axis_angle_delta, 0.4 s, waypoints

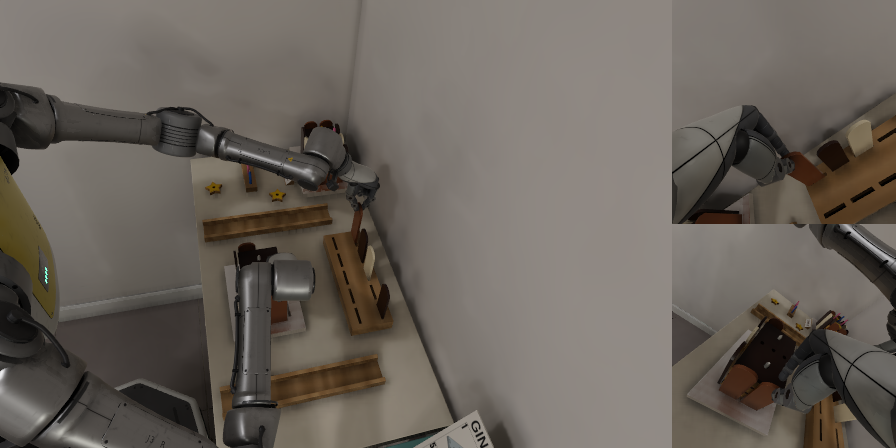R 527 -49 156, 1 2 -100, 24 97 2, 6, tips 16 34 135, 17 66 136, 7 47 80, -11 44 71. L 819 98 179, 1 0 -100, -98 22 -1, 0, tips 17 -42 133, 18 -58 134, 7 -49 68, -11 -47 60. Base. Camera 314 -623 1105, 34 56 -75, 90 -44 8

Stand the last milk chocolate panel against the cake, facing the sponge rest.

right position: 2.7 -0.9 3.3; rotation: 0.01 0.00 -1.00 10.2; gripper: 0.9; thumb: 0.0 -0.2 0.0; index: 0.0 0.1 0.0; middle: 0.0 0.0 0.0; ring: 0.0 0.0 0.0
left position: -3.8 0.7 1.9; rotation: -0.02 0.02 -1.00 13.6; gripper: 0.1; thumb: 0.3 -3.0 -1.4; index: 0.6 2.9 -1.6; middle: 0.0 0.0 0.0; ring: 0.0 0.0 0.0
base: 0.0 0.0 0.0
